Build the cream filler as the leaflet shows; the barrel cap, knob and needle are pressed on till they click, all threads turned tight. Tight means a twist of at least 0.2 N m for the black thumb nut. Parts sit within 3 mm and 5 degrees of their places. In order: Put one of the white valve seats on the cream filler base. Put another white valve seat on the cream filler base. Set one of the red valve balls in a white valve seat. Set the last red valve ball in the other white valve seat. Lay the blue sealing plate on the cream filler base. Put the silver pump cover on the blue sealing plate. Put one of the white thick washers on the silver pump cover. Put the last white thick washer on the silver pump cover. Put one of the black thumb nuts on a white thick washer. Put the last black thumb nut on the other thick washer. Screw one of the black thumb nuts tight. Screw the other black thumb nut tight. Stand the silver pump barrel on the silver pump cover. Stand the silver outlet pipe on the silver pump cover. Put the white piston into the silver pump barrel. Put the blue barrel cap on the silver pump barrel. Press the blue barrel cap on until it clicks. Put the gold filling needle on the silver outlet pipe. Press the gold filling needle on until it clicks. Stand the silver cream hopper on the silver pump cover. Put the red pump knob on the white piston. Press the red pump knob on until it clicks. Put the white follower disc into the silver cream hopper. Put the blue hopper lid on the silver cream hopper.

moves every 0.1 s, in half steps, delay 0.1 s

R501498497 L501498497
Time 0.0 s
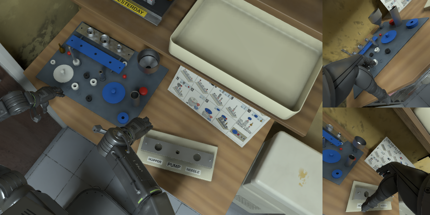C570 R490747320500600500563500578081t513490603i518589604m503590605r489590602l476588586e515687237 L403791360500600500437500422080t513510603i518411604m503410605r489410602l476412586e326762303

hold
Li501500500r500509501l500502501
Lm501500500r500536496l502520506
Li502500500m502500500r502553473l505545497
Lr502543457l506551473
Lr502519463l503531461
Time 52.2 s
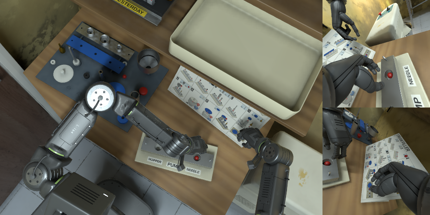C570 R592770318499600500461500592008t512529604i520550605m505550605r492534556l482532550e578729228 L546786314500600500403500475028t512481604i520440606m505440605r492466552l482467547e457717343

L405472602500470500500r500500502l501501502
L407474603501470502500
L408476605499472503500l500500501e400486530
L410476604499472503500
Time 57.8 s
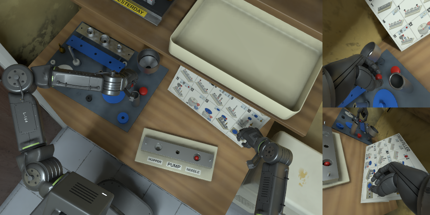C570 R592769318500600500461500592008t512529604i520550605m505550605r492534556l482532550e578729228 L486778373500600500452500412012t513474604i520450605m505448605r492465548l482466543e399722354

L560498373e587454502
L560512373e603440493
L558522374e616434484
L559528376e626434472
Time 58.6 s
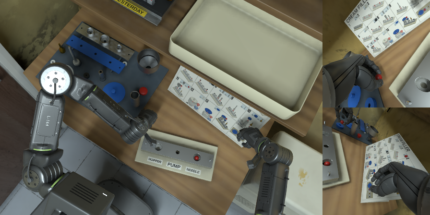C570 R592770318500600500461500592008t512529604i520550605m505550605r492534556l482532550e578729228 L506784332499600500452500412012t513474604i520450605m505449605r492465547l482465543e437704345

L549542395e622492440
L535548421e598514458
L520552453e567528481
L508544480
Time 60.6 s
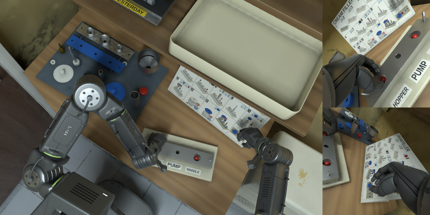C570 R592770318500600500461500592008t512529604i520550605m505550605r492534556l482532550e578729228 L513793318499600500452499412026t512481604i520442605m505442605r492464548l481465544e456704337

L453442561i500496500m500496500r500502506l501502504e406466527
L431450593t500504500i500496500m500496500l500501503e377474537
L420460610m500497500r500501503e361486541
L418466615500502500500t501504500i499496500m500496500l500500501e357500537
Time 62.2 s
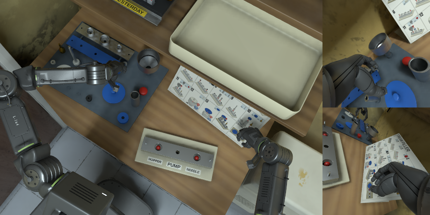C570 R592769318500600500461500592008t512529604i520550605m505550605r492534556l482532550e578729228 L466780391500600499450500414057t512495604i520426605m505426605r492466555l482468550e382728348

L415532613
L416536610t500503500i500497500m500497500
L417540609m500498500
L419544608
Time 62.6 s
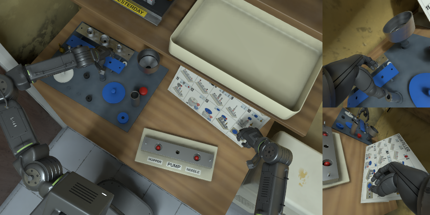C570 R592769318500600500461500592008t512529604i520550605m505550605r492534556l482532550e578729228 L452786410500600499449500414063t512498604i520423605m505423605r492466555l482468550e378733347

L423550606
L437556587
L461560554
L484552525
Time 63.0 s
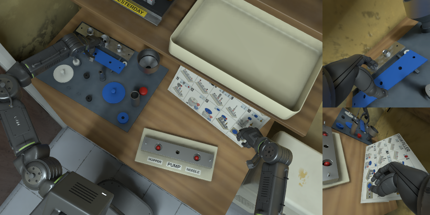C570 R591769319500600500461500592008t512529604i520550605m505550605r492534556l482532550e578729228 L441796426500600499450500414064t512499604i520422605m505422605r492466555l482468550e381737349

L497532506
hold
hold
hold
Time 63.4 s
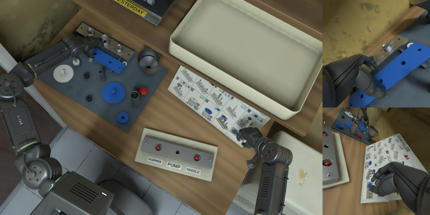C570 R591769318500600500461500592008t512529604i520550605m505550605r492534556l482532550e578729228 L440800427500600500450500414064t512499604i520422605m505422605r492466555l482468550e382738350

hold
hold
hold
L503498496
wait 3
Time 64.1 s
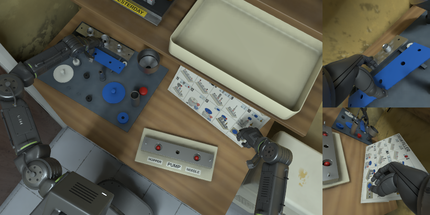C570 R591769318500600500461500592008t512529604i520550605m505550605r492534556l482532550e578729228 L441800427500600500450500414064t512499604i520422605m505422605r492466555l482468550e382738350

L502510495
L503522494
L503530494
L500528496
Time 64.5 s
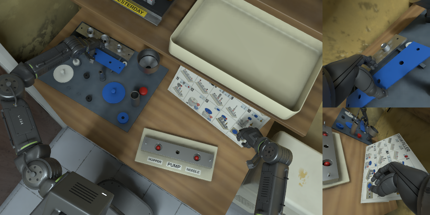C570 R591769318500600500461500592008t512529604i520550605m505550605r492534556l482532550e578729228 L441803426500600500450500414064t512499604i520422605m505422605r492466555l482468550e383739350

L500520496
hold
hold
L499498498t500495500i500504500m500503500
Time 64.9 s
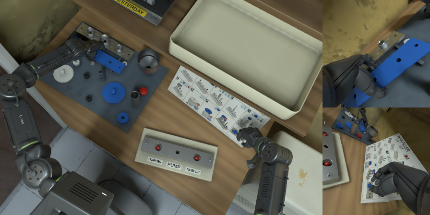C570 R591769318500600500461500592008t512529604i520550605m505550605r492534556l482532550e578729228 L441806426500600500450500414064t512499604i520422605m505422605r492466555l482468550e383740351

Lt500493500i500506500m500508500
Li500506500m500511500
Lt500494500i500506500m500505500
Lt500499500i500506500m500499499
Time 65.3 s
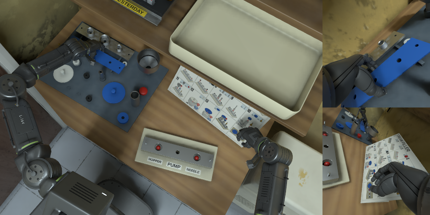C570 R592769318500600500461500592008t512529604i520550605m505550605r492534556l482532550e578729228 L441806426500600500450500414053t512494604i520428605m505429606r492466555l482468550e383740351

Lt500493500i500502500m500502499
Lt501486500i499504500m500506499r500500498l500499498
Lt501481499i499507500m500508499l501500498
L501496497t501483499r500500497l501500498
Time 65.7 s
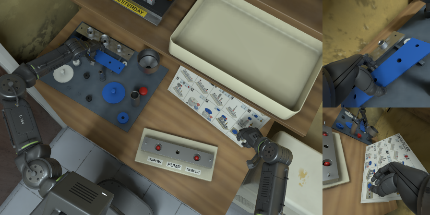C570 R591769318500600500461500592008t512529604i520550605m505550605r492534556l482532550e578729228 L441806426500600500450500414051t512493605i520428605m506428605r492466554l482467548e383740351

L501482497i500509500m500509499l500500498
L501468497r500500498l500500498
L499458498r500500498l500500498
L498460496
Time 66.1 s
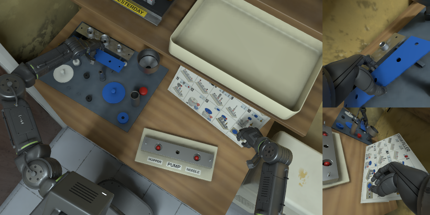C570 R591769319500600500461500592008t512529604i520550605m505550605r492534556l482532550e578729228 L441802426500600500450500414051t512493605i520429605m506429605r492466551l482467546e382739350

L498472496m499508499r500500498l500499498
L499484498498500501500
Lr500500498
hold
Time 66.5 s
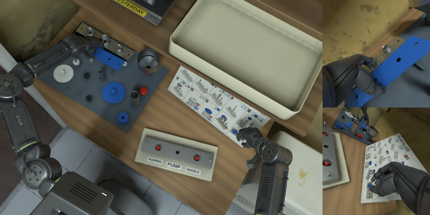C570 R591769318500600500461500592008t512529604i520550605m505550605r492534556l482532550e578729228 L441799426500600500450500414051t512493605i520429605m505429605r492466549l482466544e382738350

hold
L500498496r499499499l500499499
L502482495
L505454493
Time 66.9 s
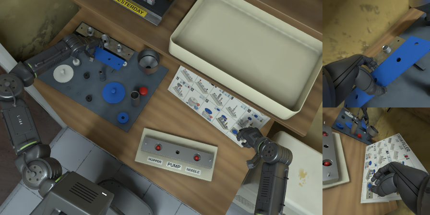C570 R591769318500600500461500592008t512529604i520550605m505550605r492534556l482532550e578729228 L441798426500600499450499414051t512493605i520429605m505429605r491465548l482465543e382738350

L514422484e495474494
L527396470r500499499e494466492
L547388452e499462494
L564392437e505464497
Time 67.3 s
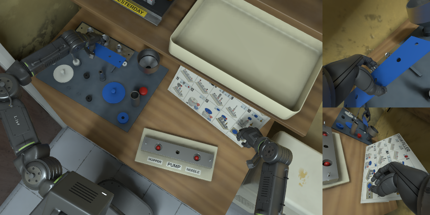C570 R591769319500600500461500592008t512529604i520550605m505550605r492534556l482532550e578729228 L444786424500600500450500414051t512493605i520429605m505429605r491465547l482465543e381735349

L579408422e511464499
L588426410
L595446402
L599462396
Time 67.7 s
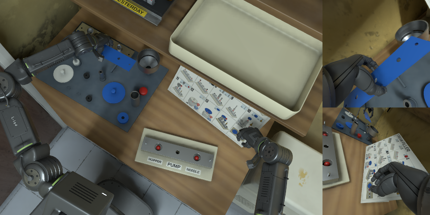C570 R592769318500600500461500592008t512529604i520550605m505550605r492534556l482532550e578729228 L459771409500600500450500414051t512493605i520429605m505429605r491464547l482465543e383728349

L600476393e543468513
L599486391e550466514
L597496388e558466515
L594502387499500498500e569468516
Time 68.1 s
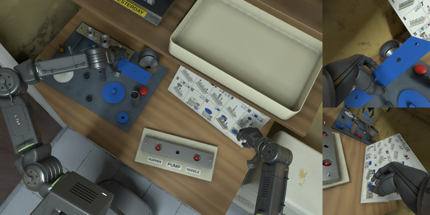C570 R592769318500600500461500592008t512529604i520550605m505550605r492534556l482532550e578729228 L476768392500600500450500413051t512493605i520429605m505429605r491464547l482465543e390723351

L593508385499496498500e578468515
L591512384500492500500e591466513
L591514384500488500500e606454508
L588516384500488500500e618444497
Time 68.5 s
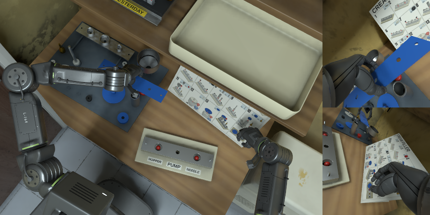C570 R592769318500600500461500592008t512529604i520550605m505550605r492534556l482532550e578729228 L491770373500600500453500412051t512493605i520429605m505429605r491464547l482465543e404717353

L587516382500486500500e628432482
L584518381500486500500e633426466
L582518380500486500500e641430451
L580516381500486500500e643434436
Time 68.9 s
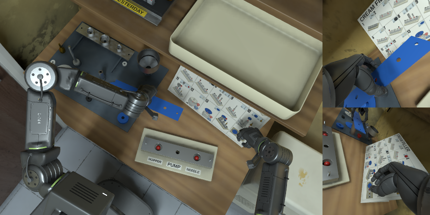C570 R592770318500600500461500592008t512529604i520550605m505550605r492534556l482532550e578729228 L506773353499600500460500408051t512493605i520429605m505429605r491464547l482465543e426705349

L580516381500486500500e642446425
L581514383500486500500e639458416
L582516380498486501500e633478414
L583516382500486500500e625502420
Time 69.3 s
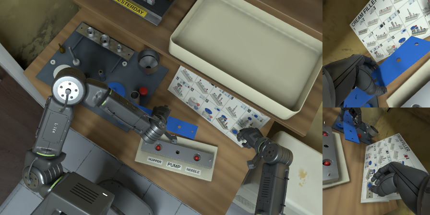C570 R592770318500600500461500592008t512529604i520550605m505550605r492534556l482532550e578729228 L520776334499600500468500405051t512493605i520429605m505429605r491464547l482465543e449697335

L581520383500488500500e617538443
L580528386500488500500e612564455
L566536406499490498500
L543548439
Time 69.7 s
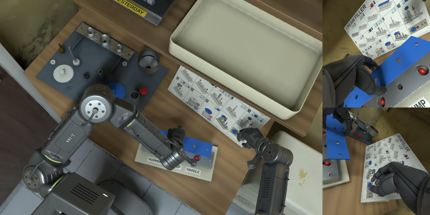C570 R592770318500600500461500592008t512529604i520550605m505550605r492534556l482532550e578729228 L534780315498600501475500403051t513493605i520429605m505429605r491464547l482465543e468704326

L520544469499498498500
hold
L498512496
hold
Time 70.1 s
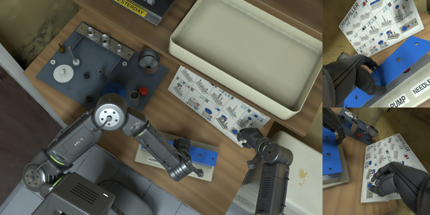C570 R592770318500600500461500592008t512529604i520550605m505550605r492534556l482532550e578729228 L537786311498600500476500403051t513493605i520429605m505429605r491464547l482465543e473708324

hold
hold
hold
L496498500
hold
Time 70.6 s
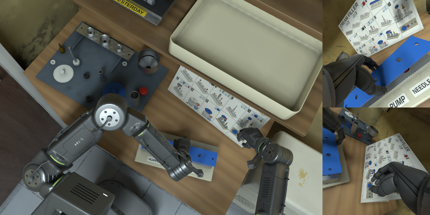C570 R592770318500600500461500592008t512529604i520550605m505550605r492534556l482532550e578729228 L537786311498600500476500403051t513493605i520429605m505429605r491464547l482465543e473709324

hold
hold
Li498508499m501508498
hold
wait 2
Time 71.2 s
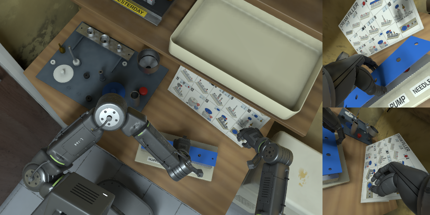C570 R592770318500600500461500592008t512529604i520550605m505550605r492534556l482532550e578729228 L537786311498600500476500403051t513493605i519429605m506429605r491464547l482465543e473709324

hold
L494498501
hold
hold
hold
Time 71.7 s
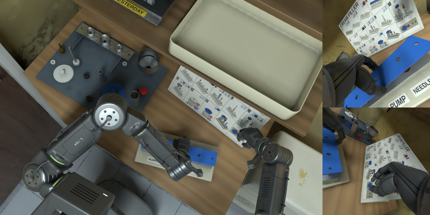C570 R592770318500600500461500592008t512529604i520550605m505550605r492534556l482532550e578729228 L536786312498600500476500403051t513493605i519429605m506429605r491464547l482465543e473708324

hold
L496502500498500501500
L496506500
L496508502
L496506502e504514507
